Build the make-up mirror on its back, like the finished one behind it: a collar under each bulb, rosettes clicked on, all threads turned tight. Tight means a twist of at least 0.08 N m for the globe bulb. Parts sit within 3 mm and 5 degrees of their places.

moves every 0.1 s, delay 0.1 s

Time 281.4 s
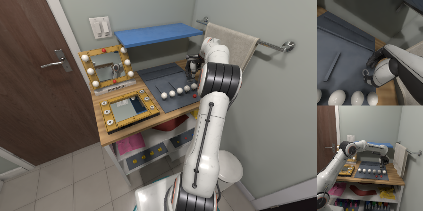C545 R561630452500600499486501599040t521536677i534597678m509597678r486557594l470555585e544553321 E480545

R501501500
hold
hold
hold
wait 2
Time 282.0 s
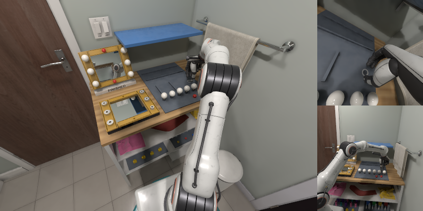C545 R562630452500600499487501599040t521536677i534597678m509597678r486557594l470555585e545553321 E480545

R499498499
R498498498
hold
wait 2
R499506499
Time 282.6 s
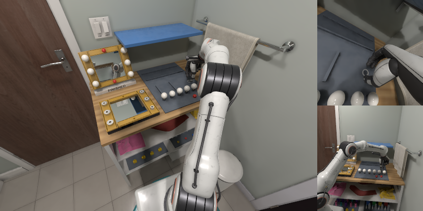C545 R561630452500600499487501599040t521536677i534597678m509597678r486557594l470555585e544553321 E480545

R499513498
R499515498
R499510498
R499507499
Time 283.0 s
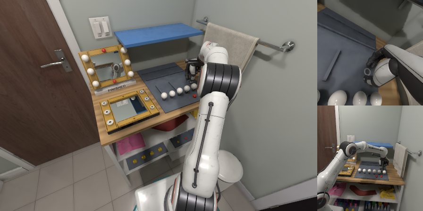C545 R561635452500600499487501599040t521536677i534597678m509597678r486557594l470555585e544553321 E480545

R500506499
R500504498
hold
hold
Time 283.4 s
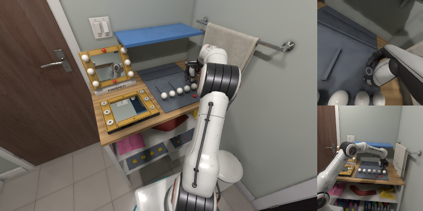C545 R561638451500600500487500599040t521536677i534597678m509598678r486557594l470555585e544553322 E480545

Rt501504500i500496500m500496500
Rt501506500i500494500m500494500
Ri500493500m500494500
Rt500505500i500493500m500494500
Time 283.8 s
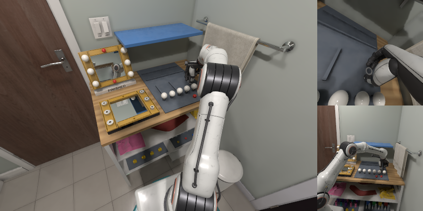C545 R561638452500600500487500599031t522541677i534594679m509592678r486557594l470555585e544553322 E480545

Rt500503499i499496499m500498499r500501499
Rt500506498i499496498m500497498r500501497l500501497
R500500499t500508497m500496497r500500496l501500496
R499495499m500496498r500500496l501501496
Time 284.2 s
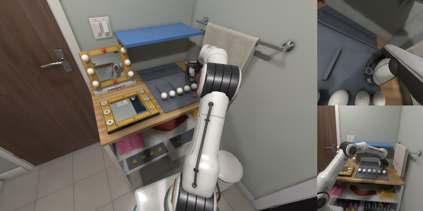C545 R561638451500600499487500599026t522543676i533590678m509592678r486557591l470556582e544553322 E480545

R498490498t500508499i500498500m500495499r500500496l501501496
R496485495t500507499r500500496
R492484491500499499500r500501496l500501497
R484482485500498499500m500494498r500501496l500501497
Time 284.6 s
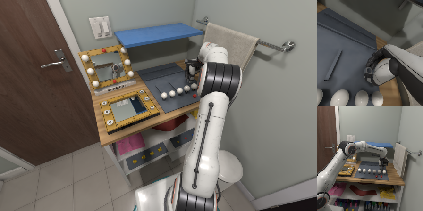C545 R560634450500600500487500599026t522543676i534590678m509592678r486557587l470557578e544552320 E480545

R475480478500497499500
R468478471500497500500r500501496l500501497
R464478467500497500500
R463480465499496500500r499501497l500501497
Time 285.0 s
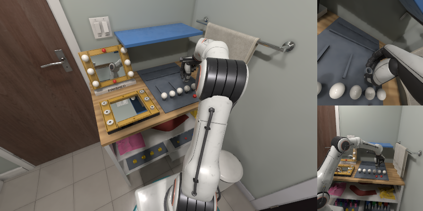C545 R548626440501600500483500598026t522543676i534590678m509592678r486558582l469558574e539544310 E480545

R462482463499496500500
R462485461499496500500r499502498
R463488460498496500500
R464492458498496501500
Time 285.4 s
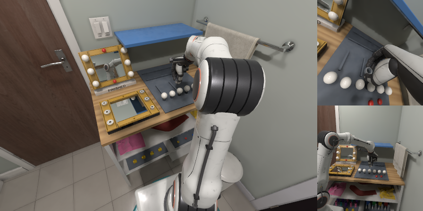C545 R532619424502600501477500597026t522543676i534590678m509592678r485560580l469559572e533536294 E480545

R465495457498496501500
R466497457498496501500
R466499457499496501500
R466501456499495501500
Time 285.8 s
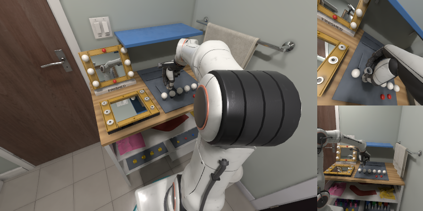C545 R517617406502600500472500596026t522543676i534590678m509592678r485560579l469559572e530532277 E480545

R467502457498495501500
R469504459498495501500
R474505463499496501500
R480507471499497501500
